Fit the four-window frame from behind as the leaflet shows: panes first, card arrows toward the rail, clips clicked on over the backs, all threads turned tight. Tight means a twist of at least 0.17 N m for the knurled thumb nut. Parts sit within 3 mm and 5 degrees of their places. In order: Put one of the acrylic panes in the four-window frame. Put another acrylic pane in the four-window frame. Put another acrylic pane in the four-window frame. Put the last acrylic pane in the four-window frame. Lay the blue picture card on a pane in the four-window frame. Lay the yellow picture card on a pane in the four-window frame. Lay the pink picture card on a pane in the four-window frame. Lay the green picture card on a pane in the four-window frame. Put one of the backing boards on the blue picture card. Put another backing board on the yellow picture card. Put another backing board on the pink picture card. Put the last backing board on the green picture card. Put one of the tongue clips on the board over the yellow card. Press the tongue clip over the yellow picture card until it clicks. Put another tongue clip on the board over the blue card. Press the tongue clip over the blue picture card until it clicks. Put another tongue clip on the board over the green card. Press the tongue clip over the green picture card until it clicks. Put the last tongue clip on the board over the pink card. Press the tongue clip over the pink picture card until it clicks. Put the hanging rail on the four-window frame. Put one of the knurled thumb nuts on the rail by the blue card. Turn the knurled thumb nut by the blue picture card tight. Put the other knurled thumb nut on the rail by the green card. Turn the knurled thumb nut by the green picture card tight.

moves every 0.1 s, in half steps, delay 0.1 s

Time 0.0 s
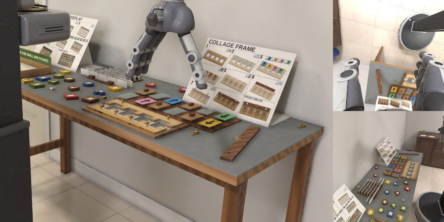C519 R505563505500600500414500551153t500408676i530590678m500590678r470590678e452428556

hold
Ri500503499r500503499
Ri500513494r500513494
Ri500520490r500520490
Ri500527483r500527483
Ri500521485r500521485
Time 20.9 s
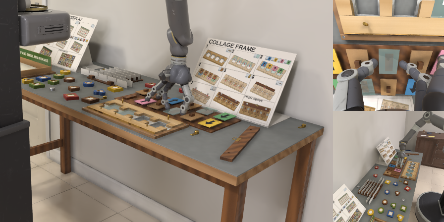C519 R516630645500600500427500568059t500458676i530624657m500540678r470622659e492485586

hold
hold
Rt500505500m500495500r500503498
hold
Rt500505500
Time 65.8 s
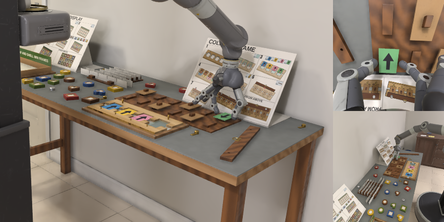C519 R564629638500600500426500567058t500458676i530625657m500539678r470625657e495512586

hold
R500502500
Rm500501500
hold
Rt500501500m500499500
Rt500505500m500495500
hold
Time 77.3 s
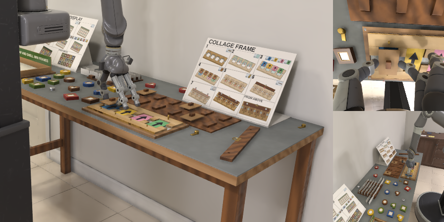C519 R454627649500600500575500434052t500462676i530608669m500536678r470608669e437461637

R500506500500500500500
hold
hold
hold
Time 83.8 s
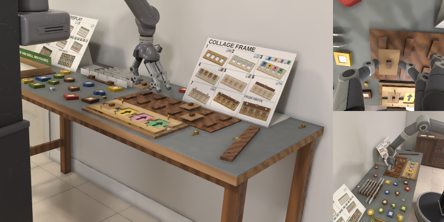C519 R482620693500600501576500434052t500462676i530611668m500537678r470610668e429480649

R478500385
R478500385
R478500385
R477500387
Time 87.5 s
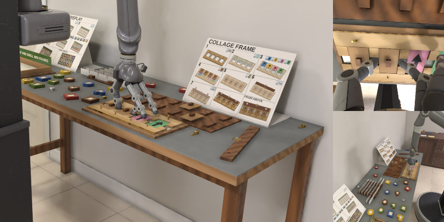C519 R469627636500600500575500434058t500459676i530623658m500540678r470623658e453461627

R525458513500462500500
R549466523500430500500
R565482531500412500500
R569496533500402500500
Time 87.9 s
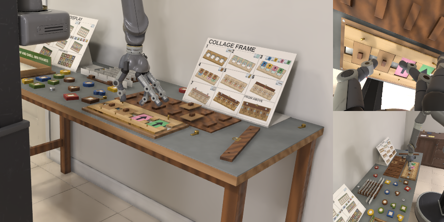C519 R478620640500600500597500475058t500459676i530624657m500540678r470625657e451457625

R569500533500400500500
R570500534500400500500
R570500534500400500500
R570500531501402498500
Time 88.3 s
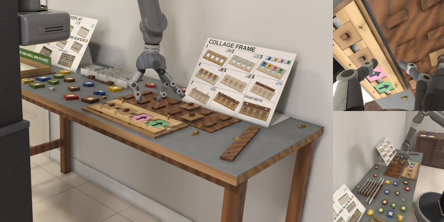C519 R492620647499600500591501542058t500458676i530624657m500540678r470625657e458461623

R569500533501402498500
R569500533500400500500
R570500534500400500500
R570500534502402501500
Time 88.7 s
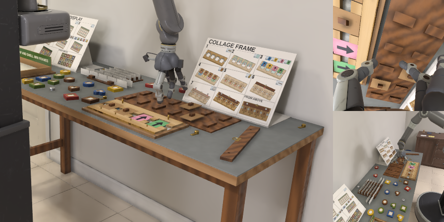C519 R509620655500600499526501597058t500458676i530624657m500540678r470625657e471470615

R567500532503404499500
R565500531503406499500
R561500531501410498500
R560502528501414498500
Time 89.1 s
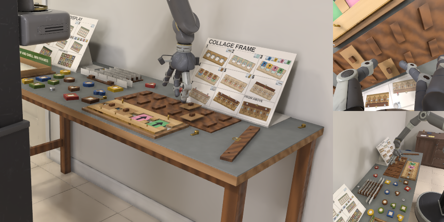C519 R522620661500600500463500593058t500458676i530624657m500540678r470625657e478477610

R546510524500432500500
R531522514500458500500
R513522509501480498500
R504512502501494498500
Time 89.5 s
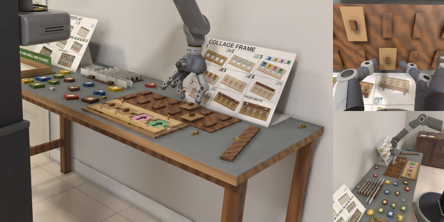C519 R531623665499600499427500568058t500458676i530624657m500540678r470624657e483488608

hold
R500500500
hold
hold
R500510500
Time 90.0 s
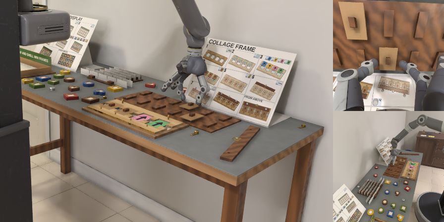C519 R532624665500600500426500567058t500458676i530624657m500540678r470624657e483490609

R502520501
R502526501
R502524501
R500516500
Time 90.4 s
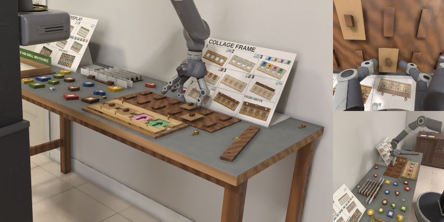C519 R532628665500600500426500567058t500458676i530624657m500540678r470624657e484493609

R500508500
R500502500
hold
hold
Rt500505500m500495500
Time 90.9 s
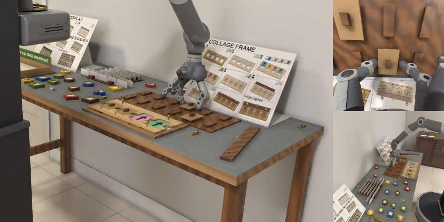C519 R532630665500600500426500567058t500458676i530624657m500540678r470624657e484495610

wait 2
Rt500500501m500500501
Rt500502499i500498502m500495499r500499501
Rt500503499i500493506m500494499r500495504
R500492500t500504499r500493506
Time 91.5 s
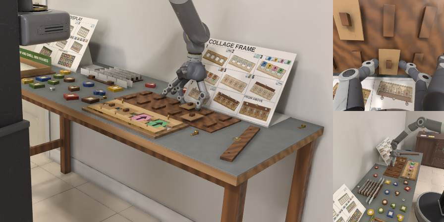C519 R532630665500600500426500567053t500461676i530624657m500538678r470624657e484495610

R499470497i500492506r500493505
R483454485i500492506r500493505
R456452459i500493505r500493505
R433466439i500494504r500492505
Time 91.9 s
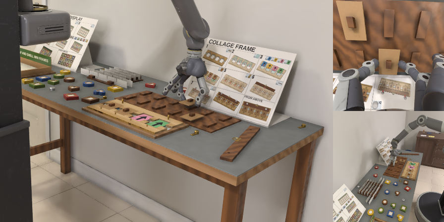C519 R529623663500600500426500567052t500462676i530613666m500537678r470615665e483483607

R419484425
R411498419499498502500
R409500418i500498501
R408500417
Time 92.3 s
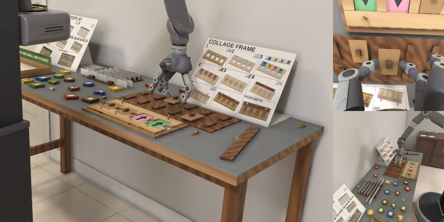C519 R511620646501600500426500567052t500462676i530609669m500537678r470608669e478467601

R408500417
R411504419499498502500
R417510424
R435522442
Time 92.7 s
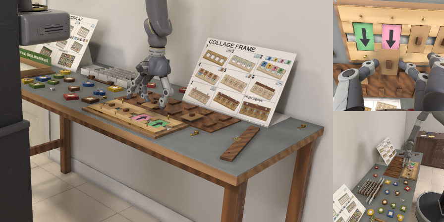C519 R491621628500600500425500566052t500462676i530607670m500537678r470608669e472458602

R466536469
R489536490
R500520500
R500506500
